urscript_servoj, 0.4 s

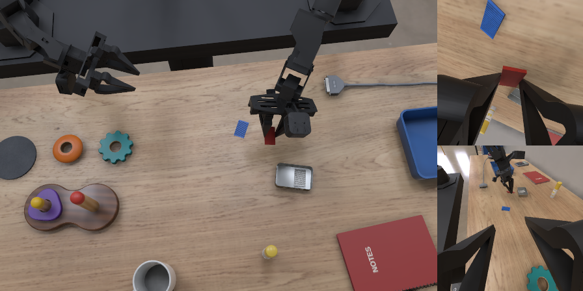R joints 37 1 119 81 29 65, 372 -108 207, 28 82 -51, 95 -17 24, 44. L joints 33 21 102 1 31 33, 477 195 67, 35 -24 -91, 5 97 -23, 27. Camera 788 55 894, -34 1 -94, 11 99 -3
servoj([0.6529, 0.0094, 2.0848, 1.4086, 0.5099, 1.1408]) # right
rq_move(85) # right
servoj([0.5814, 0.3698, 1.7878, 0.0105, 0.5479, 0.5675]) # left
rq_move(151) # left

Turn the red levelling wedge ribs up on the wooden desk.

servoj([0.6930, 0.3296, 1.7691, 1.4701, 0.5022, 1.0072]) # right
servoj([0.5135, 0.3738, 1.6995, 0.5002, 0.6987, 0.6132]) # left
rq_move(190) # left
